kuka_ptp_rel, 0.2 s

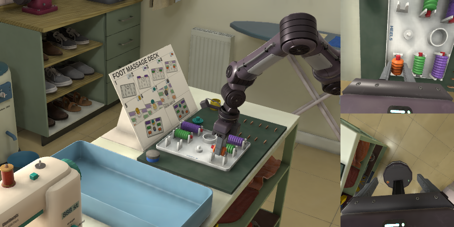R joints 145 3 -134 120 -32 32 -159, 375 -21 136, 0 0 -100, 0 -100 0, 110. L joints 41 142 -84 128 -41 8 -40, 138 552 69, 6 10 -99, 83 -56 0, 30. Torso joints 748. Base. Camera -1269 884 897, 89 -10 -44, -9 -100 5

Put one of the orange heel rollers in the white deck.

R: PTP_REL {A1 -0.02, A2 -0.04, A3 0.01, A4 -0.05, A5 -0.01, A6 0.03, A7 0.00}
L: PTP_REL {A1 -0.97, A2 -2.38, A3 0.39, A4 -2.33, A5 -1.17, A6 2.38, A7 0.06}
L: GRIP(22.1)
